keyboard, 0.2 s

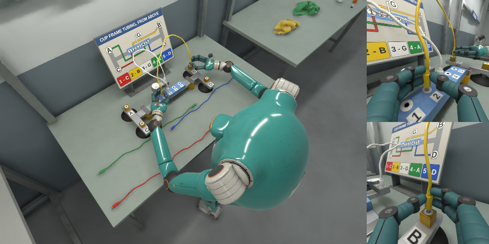R 62 921 1031, -98 3 22, 21 -7 97, 6, tips 0 -10 142, 12 12 145, -12 14 146. L -116 922 778, 9 3 100, 100 3 -9, 6, tips 0 11 142, 12 -11 145, -12 -14 145. Base. Camera 1040, 1 85 53, 100 -1 0

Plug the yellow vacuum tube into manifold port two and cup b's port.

R> f2 x6 L> f1 x6
